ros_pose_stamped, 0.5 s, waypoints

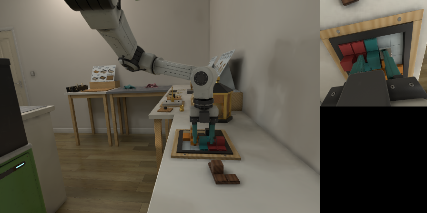R 586 211 34, -1 0 -100, -100 -1 1, 47. Base. Camera 544 -391 296, -18 96 -22, 98 17 -5
pose: {position: {x: 0.5860, y: 0.2113, z: 0.0341}, orientation: {x: 0.712, y: -0.702, z: -0.003, w: 0.001}}
gripper: {position: 0.0468}
base: {forward: 0.0000, left: 0.0000, turn_left: 0.000}

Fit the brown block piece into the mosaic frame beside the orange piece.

pose: {position: {x: 0.5941, y: 0.1648, z: 0.0958}, orientation: {x: 0.723, y: -0.691, z: -0.002, w: 0.000}}
